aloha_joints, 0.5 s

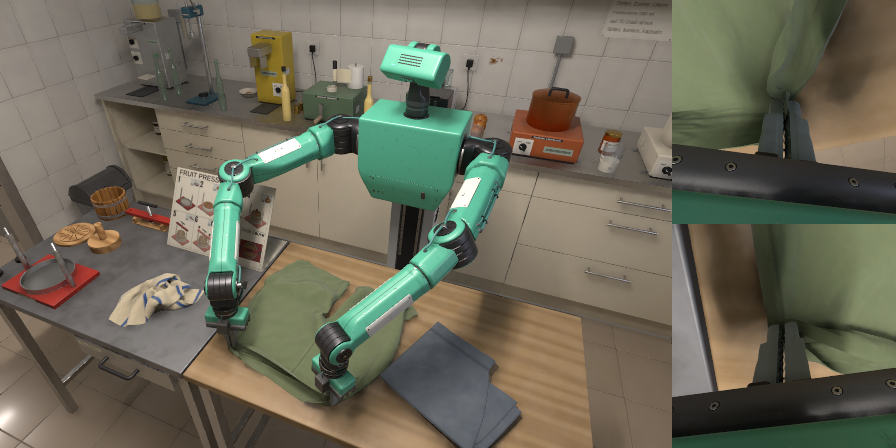R joints 82 35 -103 64 -90 68 -166, 733 -304 22, 5 1 -100, -29 96 -1, 4. L joints 84 -2 -119 36 -69 66 -170, 777 33 23, 4 -2 -100, 42 91 0, 3. Torso joints 650. Camera 1311 291 985, -74 -34 -58, -41 91 0
[1.473, -0.027, -2.080, 0.622, -1.212, 1.148, -2.967, 0.03, 1.424, 0.606, -1.805, 1.119, -1.564, 1.182, -2.904, 0.03, 0.650]

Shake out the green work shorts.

[1.472, -0.027, -2.080, 0.622, -1.213, 1.148, -2.967, 0.30, 1.424, 0.607, -1.806, 1.120, -1.565, 1.182, -2.902, 0.04, 0.650]
